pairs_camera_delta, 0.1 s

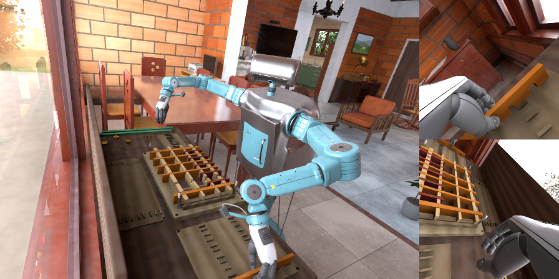R -265 -103 1286, -13 91 40, -30 35 -89, 17, tips 15 31 124, 23 63 125, 7 63 125. L 129 366 635, -13 91 40, -45 -41 79, 6, tips 15 -36 124, 23 -57 125, 6 -56 125. Base. Camera 586, 13 -91 -40

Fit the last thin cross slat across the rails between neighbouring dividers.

R: position x=+0 y=+0 z=+0 grip=+1 thumb thumb_x=+0 thumb_y=+0 thumb_z=+0 index index_x=+0 index_y=+0 index_z=+0 middle middle_x=+0 middle_y=+0 middle_z=+0 | L: position x=+1 y=-25 z=-9 rotation rx=-0.1 ry=+0.7 rz=+0.4 grip=-6 thumb thumb_x=+1 thumb_y=-11 thumb_z=-3 index index_x=-1 index_y=+4 index_z=-2 middle middle_x=-1 middle_y=+5 middle_z=-2 | base forward=+0 left=+0 turn_left=+0.0
